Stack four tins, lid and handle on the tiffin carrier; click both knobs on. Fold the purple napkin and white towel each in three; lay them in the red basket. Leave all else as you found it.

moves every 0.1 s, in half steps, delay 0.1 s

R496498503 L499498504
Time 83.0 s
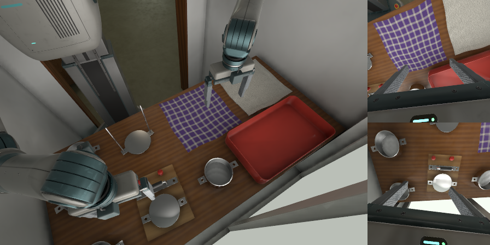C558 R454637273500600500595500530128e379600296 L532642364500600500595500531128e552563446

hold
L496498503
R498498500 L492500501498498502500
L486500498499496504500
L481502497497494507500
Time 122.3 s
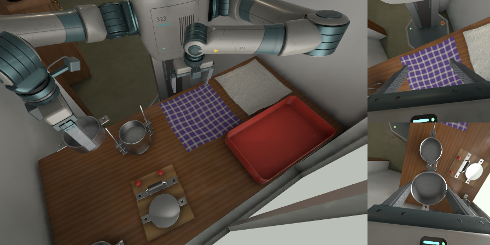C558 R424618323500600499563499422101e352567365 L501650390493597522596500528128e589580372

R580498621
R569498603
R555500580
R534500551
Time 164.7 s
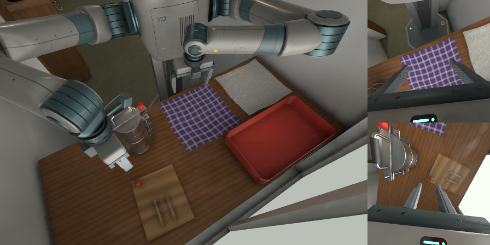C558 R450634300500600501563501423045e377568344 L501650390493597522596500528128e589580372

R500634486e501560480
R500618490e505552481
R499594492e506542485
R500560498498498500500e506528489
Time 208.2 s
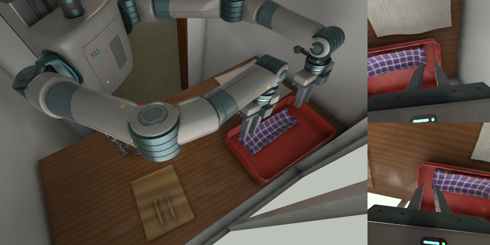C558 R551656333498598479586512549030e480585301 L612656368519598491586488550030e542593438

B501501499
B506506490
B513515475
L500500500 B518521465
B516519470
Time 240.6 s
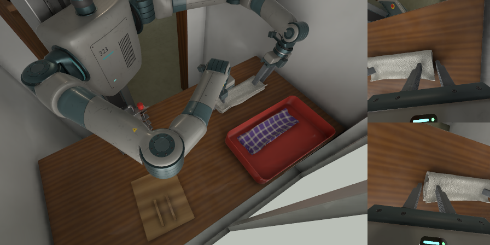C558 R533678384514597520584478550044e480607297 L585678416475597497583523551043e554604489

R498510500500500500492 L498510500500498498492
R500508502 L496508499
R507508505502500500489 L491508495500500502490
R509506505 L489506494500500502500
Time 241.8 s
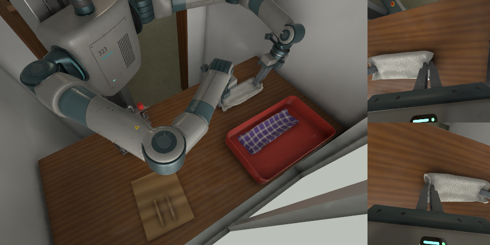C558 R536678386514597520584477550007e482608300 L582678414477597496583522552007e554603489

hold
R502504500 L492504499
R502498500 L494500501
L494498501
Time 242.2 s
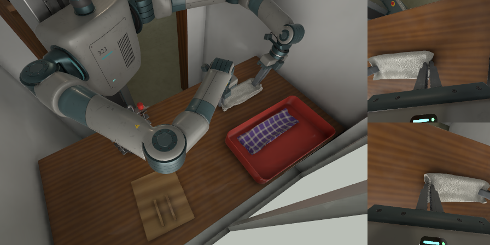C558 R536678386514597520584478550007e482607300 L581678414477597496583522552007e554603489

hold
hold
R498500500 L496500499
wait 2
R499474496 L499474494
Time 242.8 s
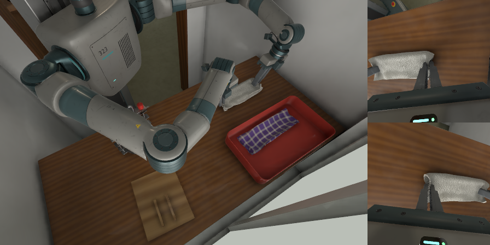C558 R537677386514597520584478550007e483607301 L581677414476597496583522552007e554603489

R502446489498500498500 L502446489500500498500
R504416485496500499500 L506416485
R505400479 L507398481497500496500
R507394470494500499500e493428495 L511392470497500494500
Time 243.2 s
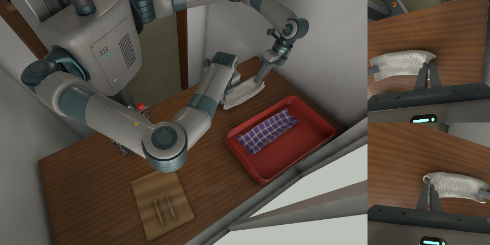C558 R537667384514597518584478550007e482600300 L582668412477597496583522552007e554599488

R517398455492500499500 L521396454497500492500
R529414429488500500500 L533414426494500489500e511454431
R542436404486502500500 L543436402494500487500
R552460382484502499500 L552460382492500485500
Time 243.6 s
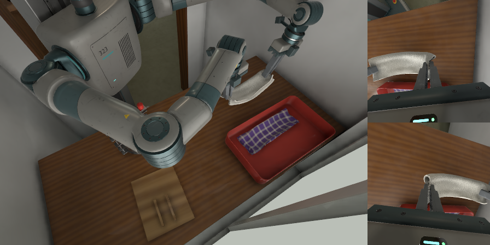C558 R542653375514598513584481551007e480590298 L587653402482598493584519551007e556591480

R559478371482504499500 L558478369491500483500
R562488365480504499500 L562490365489500481500
R562494365478504499500e493488493 L563496362489500481500
R562496365477502497500e498488498 L563496362489500480500
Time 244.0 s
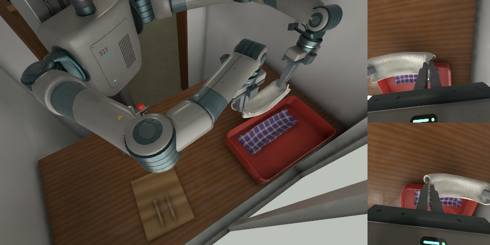C558 R552651354514599503585486551006e478587296 L597651381490599488585515550007e558590461

R561496363475504498500e501488504 L563498360489500480500
R563498360475504498500e503494508 L563500360488498478500
R561502363475504498500e510498515 L563504362488500478500
R559516373477504497500 L561516371489500480500
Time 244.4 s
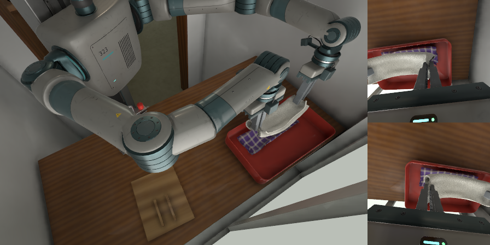C558 R562651332515598491586492551006e478585296 L607651359500598482586509550007e555591439

R551534389480502499500 L553532384489500481500
R538558417486502498500 L539556415492500485500
R524576446 L526576445
R512586472 L514588472
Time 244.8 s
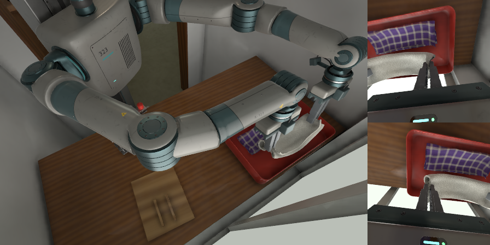C558 R569658317515597482586496551006e480590297 L615658344507597478587505549007e550596420

R506588487496500499500 L506590485499498494500
R501580494e509550507 L503584493
R499570496498500498524e509542507 L499572496499500496523
R500546498e507528507 L498548498500500498500
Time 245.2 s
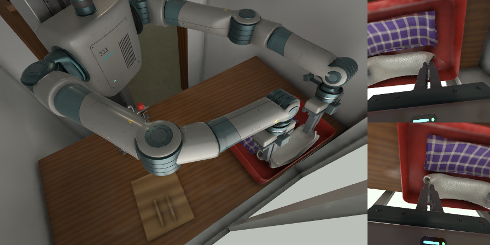C558 R570671315515597481586497551021e480598297 L616672341509597478587503550024e549604417

R498524498e505516505
hold
R494496499498500502500 L499498506
R482486491494502511500 L510486513504498489500
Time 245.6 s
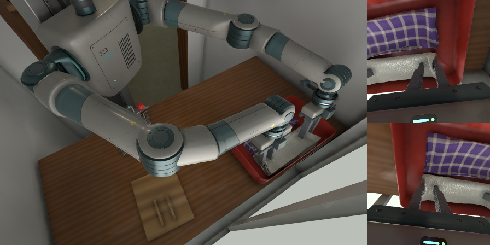C558 R570675315515597481586497551030e480599297 L617675341509597478587503549030e549606416

R469472483489504520500 L525470520511498480500e502476502
R465442481487504522500 L530442524512496476500
R464416488489502520503 L523414521511498480503
R464394500 L500392524508498487500
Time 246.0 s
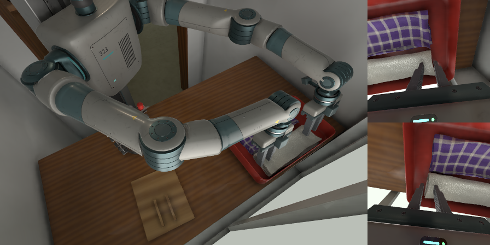C558 R566668312505597475587508549033e482594300 L621668344520597483586491551030e550600419

R456386517497500507508 L474384530505498493511
R439394536e479434485 L446392543e522430586
R423408553498500502507 L424408557500500500508e523432610
R409420565 L409422567
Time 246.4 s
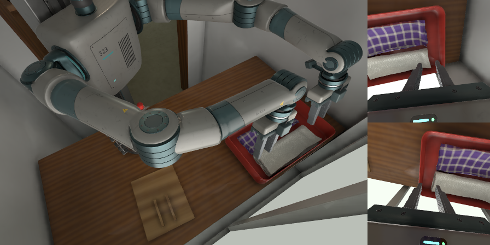C558 R558651316503596473586511549048e479583298 L616651349524596485585487551049e553588432

R404426570500500502508 L402428572500500502507
R402428570 L400428572
R403432568500502502504 L402430570500500502504
R414440560e479458493 L413438562e498462579
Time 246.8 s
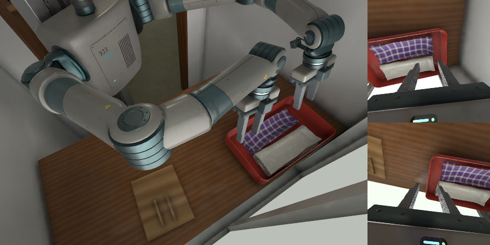C558 R543640327503596473586511549060e474575294 L601640361524596485585487551060e555580451

R429450550e484464499 L427450552e497468561
R453468534 L453468534
L473484519
R489496506
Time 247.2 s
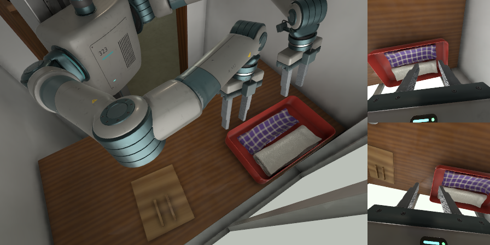C558 R534633334502596473587512548060e471570294 L592634368524596485585487551060e555575460

hold
R496498501
hold
hold
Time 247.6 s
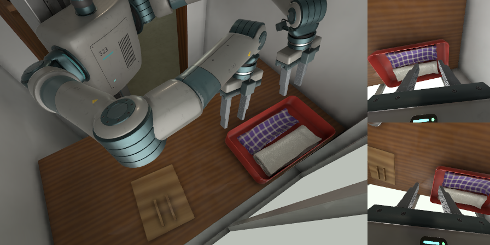C558 R534633334501596473587512548060e471570294 L592634368523596485585488551060e555575460

hold
hold
L498498498
hold
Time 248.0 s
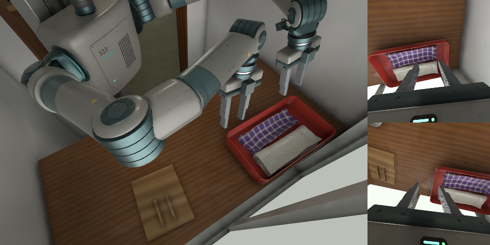C558 R534633334501596473587512548060e471570294 L592634368523596485585488551060e555575460

hold
hold
hold
hold
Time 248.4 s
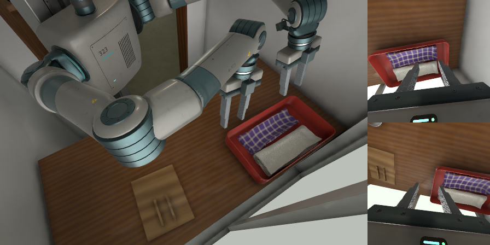C558 R534633334501596473587512548060e471570294 L592634368523596485585488551060e555575460

done
